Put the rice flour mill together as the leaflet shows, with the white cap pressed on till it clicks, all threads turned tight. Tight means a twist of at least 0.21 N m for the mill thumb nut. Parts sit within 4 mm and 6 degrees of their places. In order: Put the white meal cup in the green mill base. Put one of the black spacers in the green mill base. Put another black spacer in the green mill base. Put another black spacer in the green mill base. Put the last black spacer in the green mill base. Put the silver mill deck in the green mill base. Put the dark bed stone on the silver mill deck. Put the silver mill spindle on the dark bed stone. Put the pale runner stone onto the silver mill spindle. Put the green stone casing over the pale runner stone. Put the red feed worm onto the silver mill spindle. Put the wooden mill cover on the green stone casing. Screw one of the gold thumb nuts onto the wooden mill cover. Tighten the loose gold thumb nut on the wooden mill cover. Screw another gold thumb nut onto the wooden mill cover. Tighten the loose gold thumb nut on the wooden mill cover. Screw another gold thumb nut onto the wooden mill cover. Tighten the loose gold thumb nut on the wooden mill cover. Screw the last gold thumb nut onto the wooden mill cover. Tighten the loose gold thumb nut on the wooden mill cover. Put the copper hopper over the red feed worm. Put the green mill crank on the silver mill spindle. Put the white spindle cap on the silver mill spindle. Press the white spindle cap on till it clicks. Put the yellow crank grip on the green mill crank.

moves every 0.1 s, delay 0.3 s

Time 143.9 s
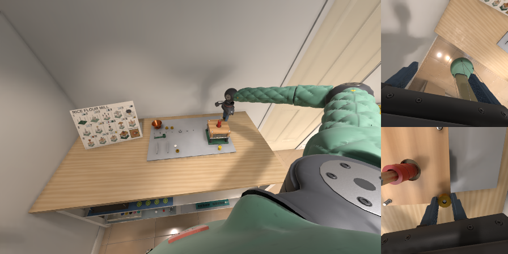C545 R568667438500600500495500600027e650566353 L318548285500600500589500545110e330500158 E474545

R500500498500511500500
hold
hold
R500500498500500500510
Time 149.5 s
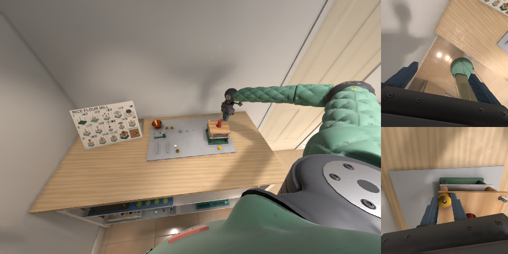C545 R568668438500600500510500400027e650564354 L318548285500600500589500545110e330500158 E474545

R500499498500555500500
R500499498500555500500e494502506
R500499498500556500500
R500499498499554500500
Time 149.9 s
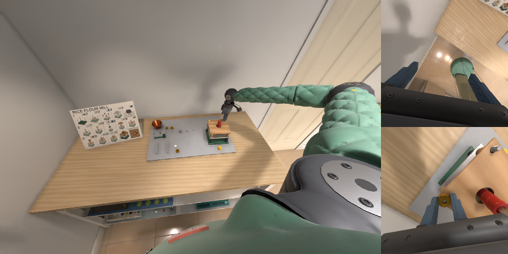C545 R568667438500600500433500426027e651566353 L318548285500600500589500545110e330500158 E474545

R500499498499555500500
R500499498500554500500e495500505
R500499498500554500500
R500499498500555500500
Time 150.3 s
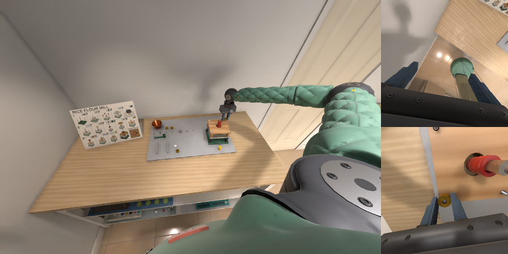C545 R568667438500600500400500501027e651566353 L318548285500600500589500545110e330500158 E474545

R500499498500554500500
R500499498499556500500
R500499498499556500500e494501506
R500499498500555500500
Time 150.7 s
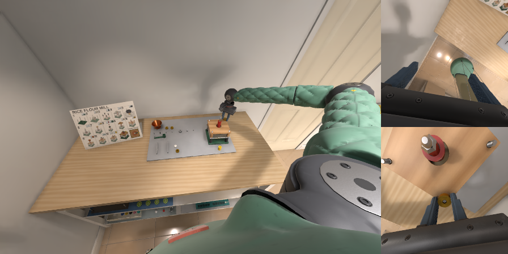C545 R568668438500600500433500574027e651566353 L318548285500600500589500545110e330500158 E474545

R500499498500554500500
R500499498500552500500
R500499498500532500500
R500498498500511500500
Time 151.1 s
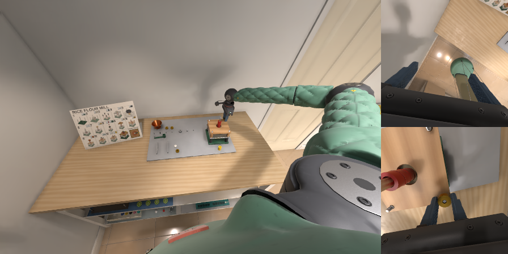C545 R568668438500600500510500599027e651566353 L318548285500600500589500545110e330500158 E474545

hold
hold
R500498498500500500510
R500498498500500500508
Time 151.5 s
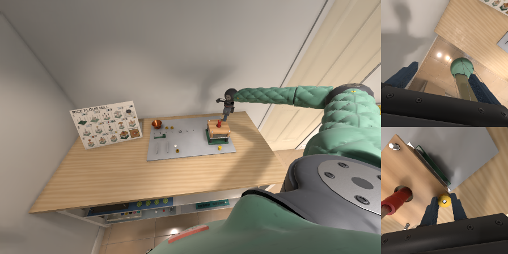C545 R568668438500600500538500592027e651567353 L318548285500600500589500545110e330500158 E474545

hold
R500498499
R500499500500488500500
R500499500500467500500e494500506
R500498499500453500500
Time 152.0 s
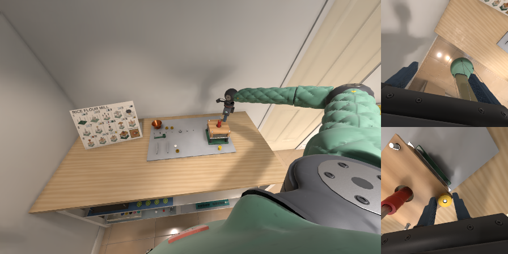C545 R568667438500600500538500592035e651567353 L318548285500600500589500545110e330500158 E474545

R500498499500449500500
R500499498500448500500
R500499498500449500500e495500505
R500498498500449500500
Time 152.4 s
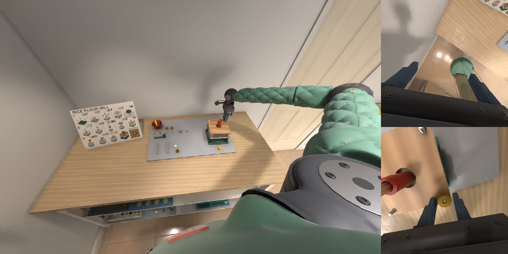C545 R568668438500600500477500597035e650566353 L318548285500600500589500545110e330500158 E474545

R500498499500449500500
R501498499500449500500
R501499499501448500500e495500505
R500499499501449501500
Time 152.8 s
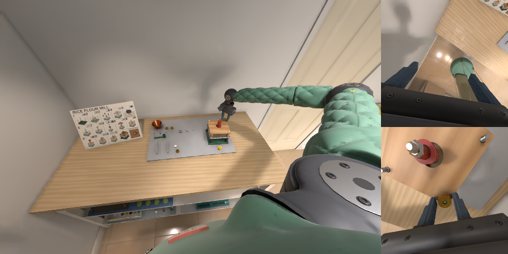C545 R568668438500600500415500553035e650566353 L318548285500600500589500545110e330500158 E474545

R500498499500448500500
R501498499500449500500
R500498499500449500500e495498506
R501499499500448500500
